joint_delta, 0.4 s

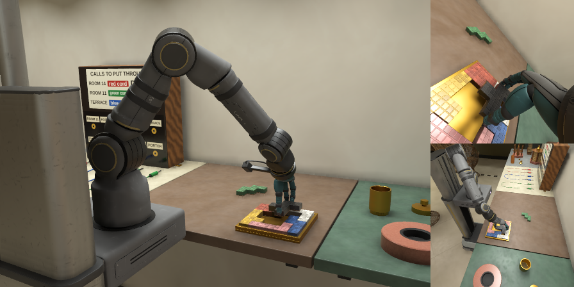R joints 82 28 28 116 48 27 -101, 362 -290 913, 1 0 -100, 100 1 1, 72, tips 12 -2 105, 20 83 106, 5 83 105. Torso joints 577. Base. Camera -599 -620 1302, 85 48 -21, 48 -88 -3

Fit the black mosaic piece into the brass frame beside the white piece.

R500504492494490511502485t501521501i500492502m500489500 B500500500
